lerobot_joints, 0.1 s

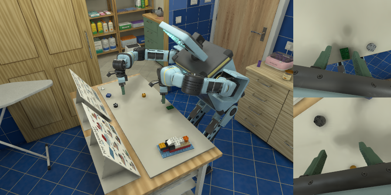R joints 124 42 -84 86 -88 99 -121, 576 -258 954, 0 1 -100, -24 -97 -1, 80. L joints 145 11 -102 113 -71 75 68, 370 -12 945, 1 1 -100, -49 -87 -1, 51. Torso joints 363. Base. Camera 938 962 1764, -34 -74 -58, -89 44 -5
{"right_j1.pos": 123.7, "right_j2.pos": 41.6, "right_j3.pos": -83.5, "right_j4.pos": 85.9, "right_j5.pos": -87.6, "right_j6.pos": 98.8, "right_j7.pos": -121.3, "right_grip.pos": 72, "left_j1.pos": 144.7, "left_j2.pos": 10.9, "left_j3.pos": -102.3, "left_j4.pos": 113.3, "left_j5.pos": -70.6, "left_j6.pos": 74.9, "left_j7.pos": 67.9, "left_grip.pos": 47, "t1.pos": 363.0, "forward.pos": 0.0, "left.pos": 0.0, "turn_left.pos": 0.0}

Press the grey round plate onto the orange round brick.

{"right_j1.pos": 123.3, "right_j2.pos": 43.7, "right_j3.pos": -84.4, "right_j4.pos": 85.7, "right_j5.pos": -88.1, "right_j6.pos": 97.9, "right_j7.pos": -123.7, "right_grip.pos": 72, "left_j1.pos": 143.3, "left_j2.pos": 1.6, "left_j3.pos": -100.9, "left_j4.pos": 110.1, "left_j5.pos": -71.2, "left_j6.pos": 73.6, "left_j7.pos": 71.2, "left_grip.pos": 47, "t1.pos": 362.3, "forward.pos": 0.0, "left.pos": 0.1, "turn_left.pos": 0.0}
